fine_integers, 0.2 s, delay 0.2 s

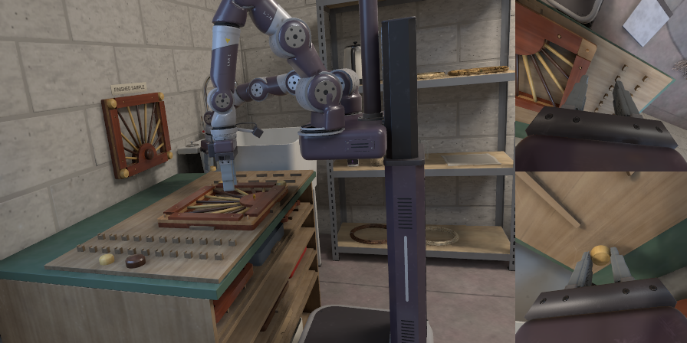R 672 -298 61, 20 -7 -98, 48 88 4, 35. L 288 331 159, 0 0 -100, -30 96 0, 47. Base. Camera -188 1314 435, 36 -91 -22, -93 -35 -10
67172,-29766,6101,7289,28395,-220,3531,28778,33109,15872,-4702,31012,-4,4677,0,0,0

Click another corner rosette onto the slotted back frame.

63431,-22173,9263,6119,28713,-148,2464,28757,33140,15869,-4698,30996,-12,4677,-16,-1,0
